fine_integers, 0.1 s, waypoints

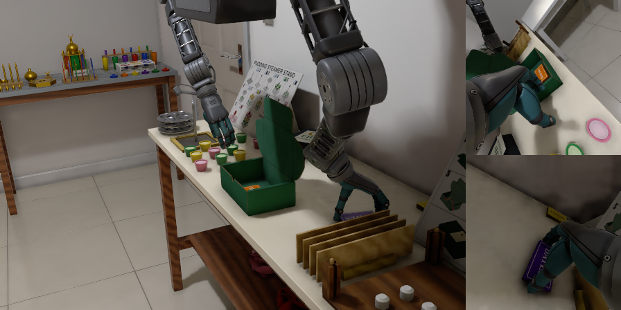R 242 -234 817, 2 3 -100, 96 -27 1, 95, tips 15 -14 122, 21 98 125, 4 94 125, -13 94 122. L 42 216 927, 22 9 -97, 4 99 10, 66, tips 15 -7 125, 21 -87 125, 4 -87 126, -13 -88 122. Base. Camera -488 -1181 1427, 35 87 -35, 92 -40 -5
24216,-23380,81739,-24926,-18844,-565,9475,1488,-1386,12234,2091,9796,12526,384,9382,12521,-1255,9372,12169,4184,21616,92694,675,29185,1400,6558,1547,-652,12451,2077,-8696,12521,433,-8723,12556,-1267,-8772,12158,0,0,0

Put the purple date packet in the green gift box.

24218,-23378,81750,-24927,-18845,-565,9088,1483,-831,12402,2091,9496,12576,485,9546,12523,-1254,9255,12175,4206,21666,92698,655,29243,1391,6564,1549,-632,12449,2069,-8612,12496,425,-8654,12536,-1264,-8790,12158,-23,21,-9
